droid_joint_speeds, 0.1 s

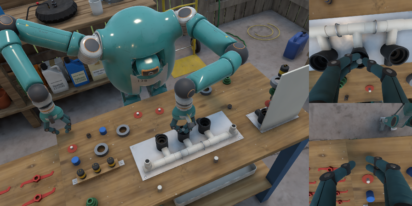R joints 73 135 -82 134 102 -56 -74, 244 -473 897, 0 0 -100, 0 100 0, 24, tips 0 -21 145, 12 20 147, -12 20 147. L joints 101 37 -66 91 -91 94 -22, 486 10 922, -1 -2 -100, -12 -99 2, 5, tips 0 12 145, 12 -9 146, -12 -12 147. Torso joints 433. Base. Camera 1012 -249 1725, -65 19 -73, 37 93 -9

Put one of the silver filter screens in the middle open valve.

[0.04, 0.02, 0.11, -0.02, 0.10, -0.12, -0.02, 0.81, 0.000, 0.000, 0.000, 0.000, 0.000, 0.000, 0.000, 0.000, 0.000, 0.00, 0.00, 0.00, 0.00, 0.00, 0.00, 0.00, 1.00, 0.000, 0.013, 0.005, 0.000, 0.000, 0.000, 0.000, 0.000, 0.000, 0.000, 0.000, 0.000, 0.00]
